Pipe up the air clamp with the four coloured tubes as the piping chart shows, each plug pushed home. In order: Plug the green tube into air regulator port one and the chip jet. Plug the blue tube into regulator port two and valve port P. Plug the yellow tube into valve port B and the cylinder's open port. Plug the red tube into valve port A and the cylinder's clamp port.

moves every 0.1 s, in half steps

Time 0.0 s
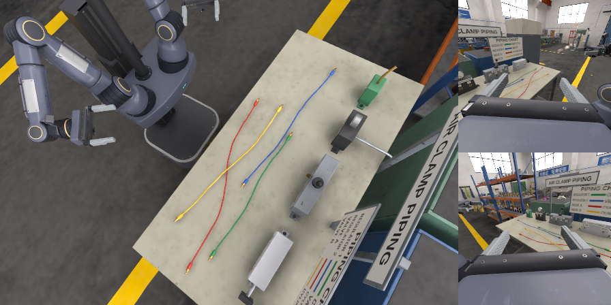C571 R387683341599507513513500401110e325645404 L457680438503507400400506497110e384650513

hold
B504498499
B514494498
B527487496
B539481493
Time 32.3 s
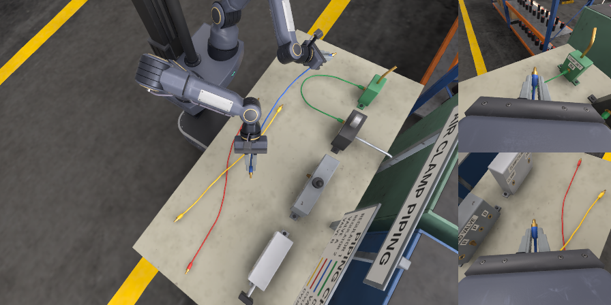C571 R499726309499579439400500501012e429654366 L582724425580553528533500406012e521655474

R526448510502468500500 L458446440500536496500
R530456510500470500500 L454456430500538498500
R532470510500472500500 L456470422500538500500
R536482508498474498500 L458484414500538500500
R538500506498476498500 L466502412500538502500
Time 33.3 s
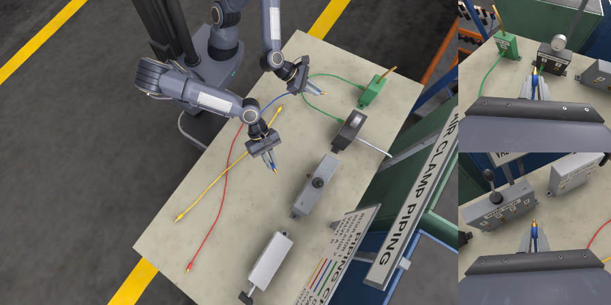C571 R519727310534575443414500448012e428655364 L566726382578557473467500406012e519655468

R534546496490466492500 L504550444502530506500
R534544494488466490500 L506550450502530506500
R532544494488466490500 L510550456502528506500
R532548494490464490500 L512552458502526506500
R532550492492468490500e512536464 L518554462502518504500
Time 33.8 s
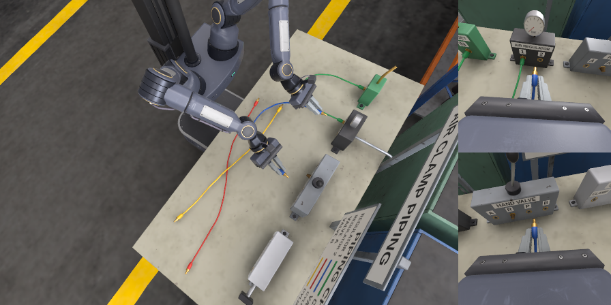C571 R528740308557566451435500424012e430660358 L569740369566561456445500417012e526663463

R532554488492476490500 L524556464502510502500
R538558482496486494500 L534560462500506502500
R540556480498494498500 L540556464
R534540480 L536540472
R526520482 L526520480
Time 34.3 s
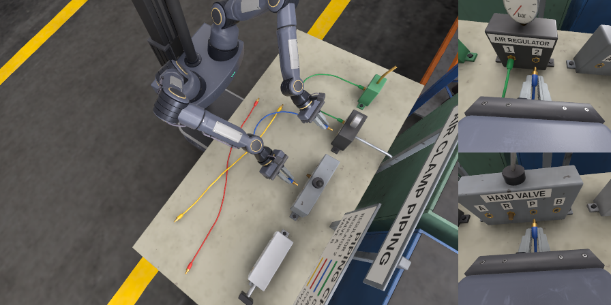C571 R537754303563563455442500419012e437672349 L578754359563562454442500419012e532675453

R514502492 L512502492
L504500500
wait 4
R500498504
hold
hold
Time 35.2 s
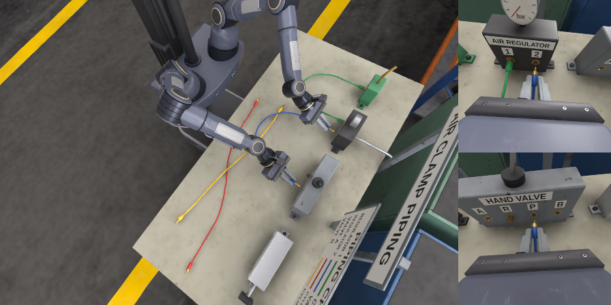C571 R539754302563563454442499419012e439673348 L579754358563562454442500419012e532677452

hold
R502498500 L504498498
R508498498 L510498496
R512498496 L512498494
R512498494 L512498494
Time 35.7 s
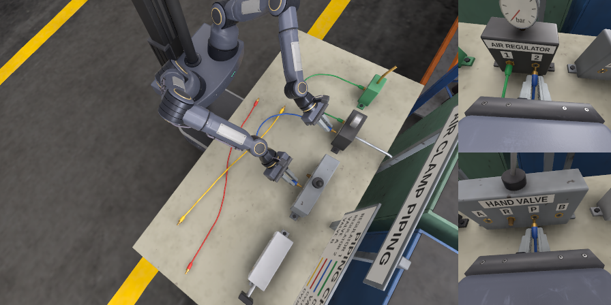C571 R541754301563563455442500419012e441674348 L581754357563562454442500419012e533678451

R510498492 L512498492
R512498492 L512498492
R510498494 L510498494
R510498496 L510498496
hold
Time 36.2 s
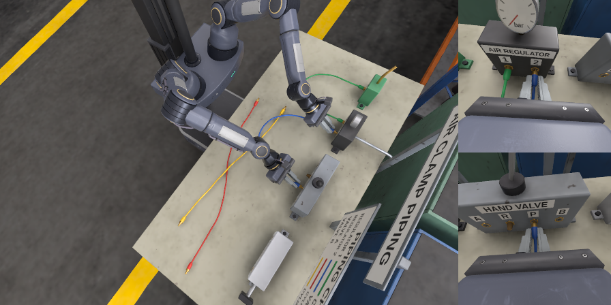C571 R543754299563563454442499419012e443675348 L583754355563563455442500419012e533680450

hold
hold
hold
hold
R510498496 L510498496
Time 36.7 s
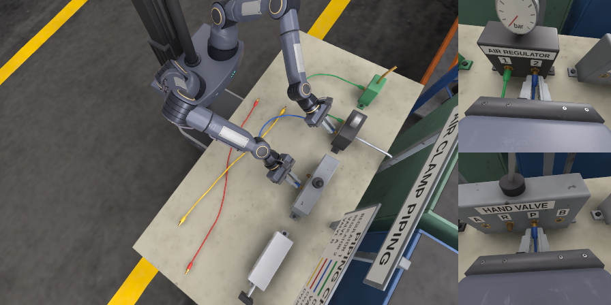C571 R543754299563563454442499419012e443675348 L584754355563563454442500419012e533681450

R516498492 L516498490
R522498488 L522498488
R526498484 L526498484
R530496482 L532498480
R530496480 L534498478
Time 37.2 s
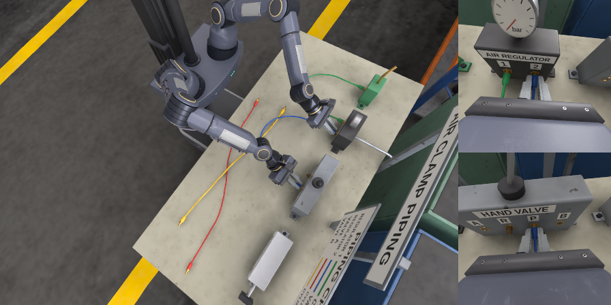C571 R545754298562565455442499419012e445678347 L585754354562564456442500419012e534684449

R528496482
hold
hold
R518498490 L518496488
R510498496 L510496494
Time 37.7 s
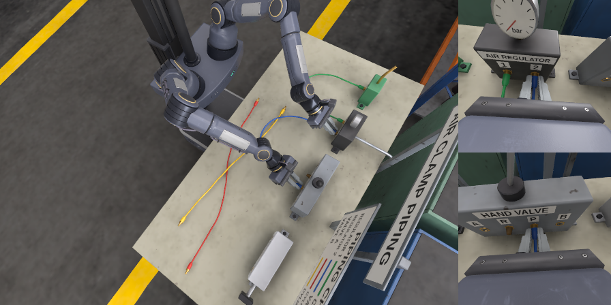C571 R545754297562564455442499419012e445679346 L586754354562564455442500419012e535684449

R502498502 L502496500
R496498506 L496496506
R496498508 L494496506
hold
R496498506
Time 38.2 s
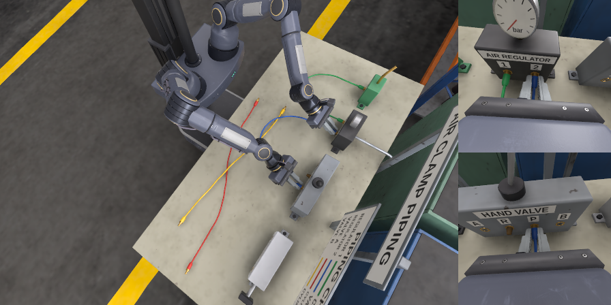C571 R545754297563563454442499419012e445676348 L586754354563562454442500419012e534682449

hold
R496498506502500500528 L496496506500500500528
hold
hold
hold
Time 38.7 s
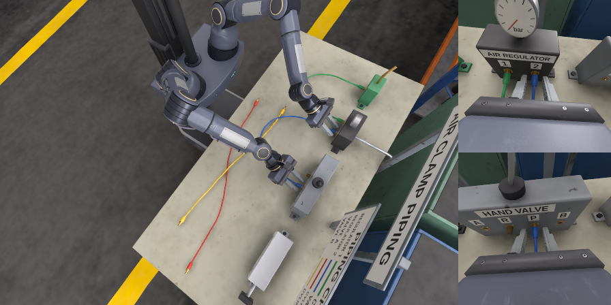C571 R544754298563563455442500419039e444676348 L585754354563562454442500419038e534681450

hold
L500502502
R498496504 L498498504
R490482510 L492482512
R480466518498502500500 L486466524500498500500
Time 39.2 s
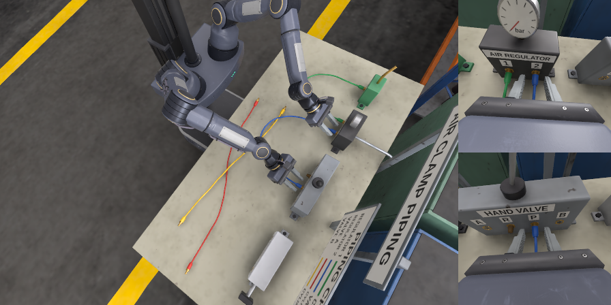C571 R543752299563563455441500419040e443675349 L584752355564562454442500419040e533680451

R468456528498512500500 L484454546500490500500
R460456536500522500500 L486452566500482500500
R458462538502532500500 L492460578500472500500
R456470538502538500500 L496470580500464500500
R456478538502538500500 L500480580500460500500
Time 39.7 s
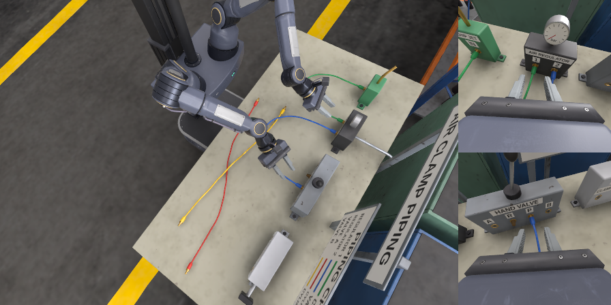C571 R533742308550563441423501436040e439664357 L582742373572562470462500408040e529669459

R456482540500538500500 L500484584500460502500
R454486544500540502500 L502486586500460502500
R454488544502540502504 L502488586500460500504
R454490544502540500500 L502492584500460500500
R454492546502540500506 L502494586500460500506
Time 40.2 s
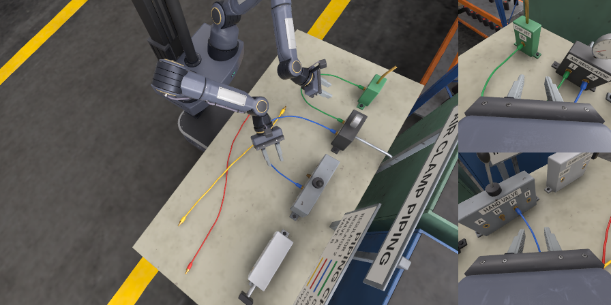C571 R521739319526564428405501467042e440658364 L583739395578563497497499400046e526663464

R454494548502540502500 L504496586500460502500
R454496548502540502503 L504498588502458502503
R454500548502540500500 L504498584500460500500
R454502548502540500500 L502500584500460500500
R452502550502540502500 L502502586500460500500
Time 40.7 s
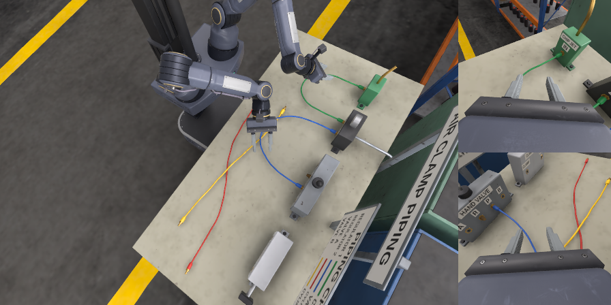C571 R508739331498565424400501504049e444656369 L584739418573563526534499406049e525660467

R454502550502538502500 L502502584500460502500
R454504548502538500500 L502504584500460502500
R454506550502540500500 L502506586500460500500
R456508550500540500500 L502508582500462500500
R454510552502540500500 L502508584500460500500
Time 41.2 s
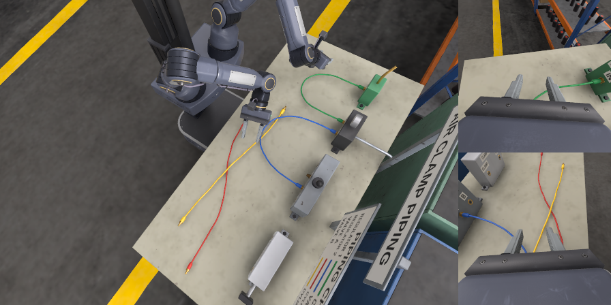C571 R497741345472566430408501539049e450657372 L585741440559564549565499424049e527660472

R456512550502538502500 L502510580500460502500
R460514546502538502500 L500512574500462502500
R470516536502530500500 L500514556500472500500
R478514524500520500500 L500514538502480500500
R488506510500510500500 L498508516502490500500
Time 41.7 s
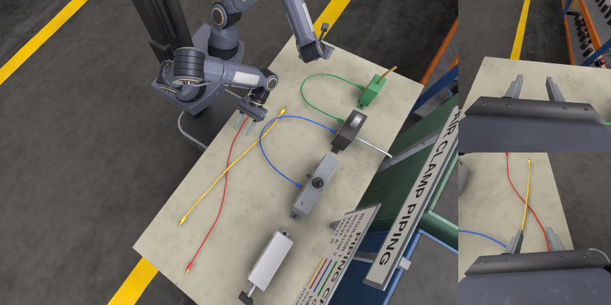C571 R489745354454566441421500561049e454658374 L586745455543564563583500444049e529661474

L498502506500496500500
R498500500
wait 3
R498500500
R498500498
hold
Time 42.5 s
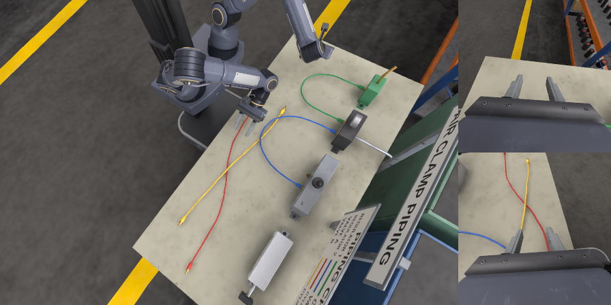C571 R489745354454567441421500562049e455658373 L586745455543564564583500444049e530662474

hold
hold
B500498500
B500491500
R498500500 B500480500
B500470499
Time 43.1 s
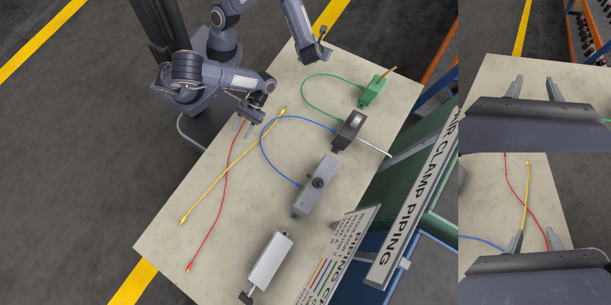C571 R486745350454567441421500562049e452658370 L583745451543564563583500444049e528662471

B500460499
L496498498 B500452499
B500444500
B500438500
B500435499
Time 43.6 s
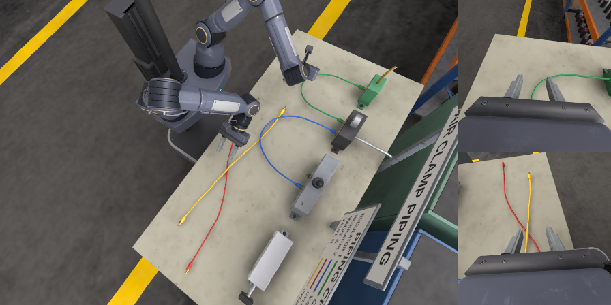C571 R469745326454567442421500562049e437658349 L566745427543564563583500444049e512662449

B500432499
B500430499
B500432499
B500434499
B500438499
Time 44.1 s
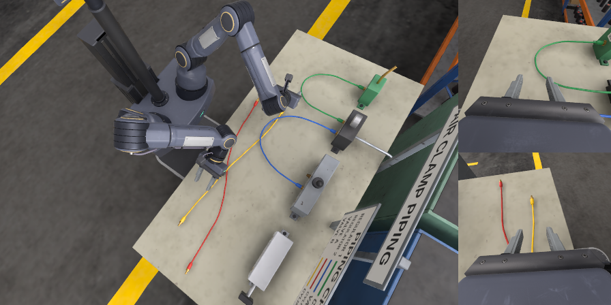C571 R447745296454567442422500562049e415659319 L545745397543564563583500444049e491662419

B500444499
B500450500
B500458500
B500466499
B500477499
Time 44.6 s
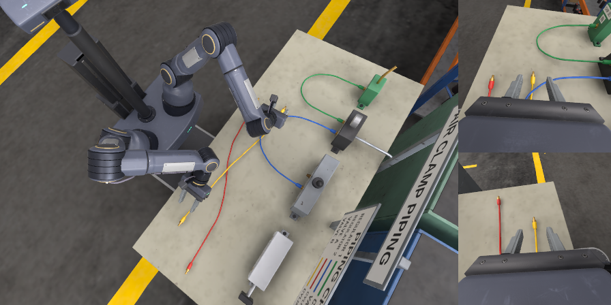C571 R433745277454567442422500562049e400658299 L531745378544564563582500443049e476662399

B500488500
hold
hold
hold
hold
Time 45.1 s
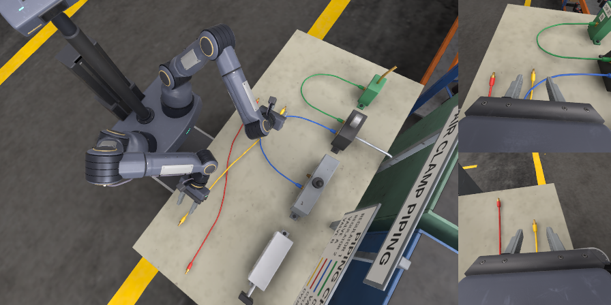C571 R433745276454567442422500562049e399659296 L530745377544564563583500443049e475662397

hold
R494506496500500500493 L504506512500500500493
R488514488500498500485 L512518524500500500485
R480528478 L522536538
R474540470500498500483 L528552548500500500477
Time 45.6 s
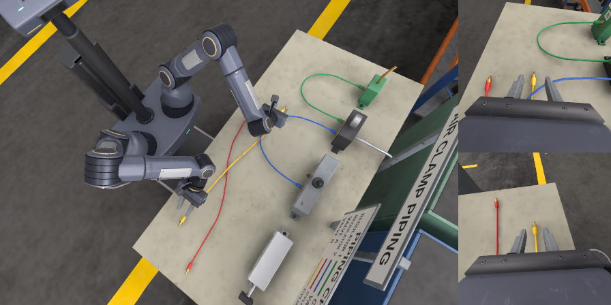C571 R430750273454567441421500562027e398659295 L534751383543564563583500444036e476663398

R476552470500496500500 L526566544
R478558476 L518570532
R486550484 L506554514
R492540492500498500500 L496534500
R496528498 L490516490
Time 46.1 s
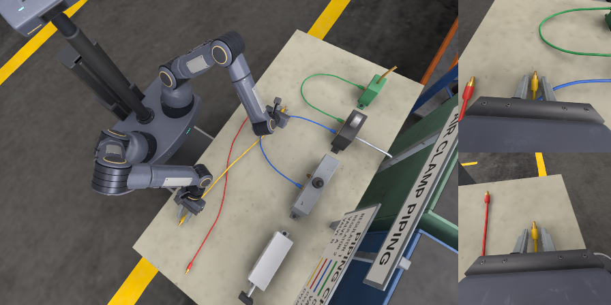C571 R426763268455567440420500560026e402664291 L537765388543564563583500444026e482669396

R496518500 L490504490
R498510502 L492498492
R498506502 L494498494
hold
R498500500
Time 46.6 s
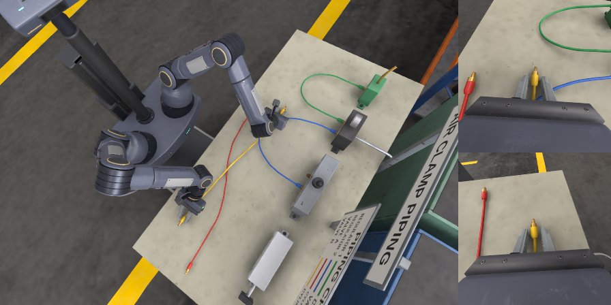C571 R426765268455567440420500560026e403666290 L536765386543564563583500444026e482670395

R498500500500500500474 L498498500500500500474
hold
hold
hold
hold
hold
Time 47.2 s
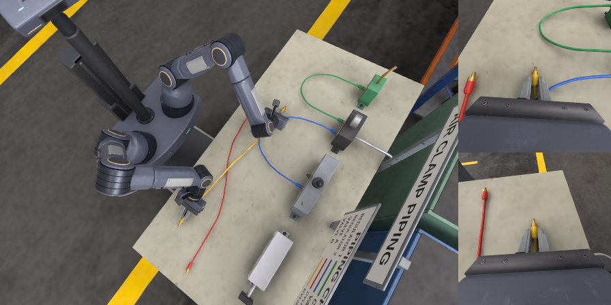C571 R426765268455567440420500560013e403666291 L536765386543564563583500444012e482670395

hold
hold
R498478500 L498476500
R498454500500498500500 L498454498500502500500
R502438498500488498500 L496436494500510500500
R506432496500476498500 L496432490500518498500
